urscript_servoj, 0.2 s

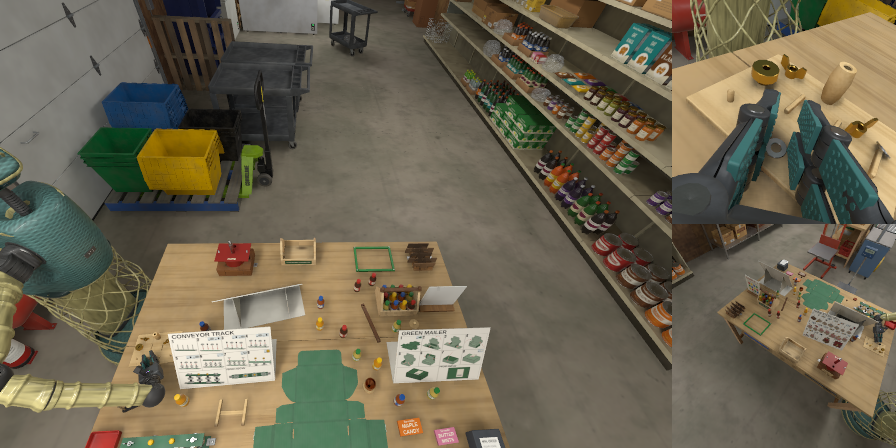R joints 105 45 30 84 -13 -86 39, 616 -333 38, -67 60 -44, 67 74 0, 19. Torso joints 704. Base. Camera 1469 -595 1518, -9 66 -75, 98 20 6
servoj([1.8298, 0.7905, 0.5231, 1.4697, -0.2249, -1.5061, 0.6832])
rq_move(211)
set_torso([0.704])
set_base([0.000, 0.000, 0.0000])

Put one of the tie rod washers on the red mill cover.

servoj([1.8279, 0.7913, 0.5227, 1.4689, -0.2255, -1.5063, 0.6812])
rq_move(218)
set_base([0.000, 0.000, -0.0001])
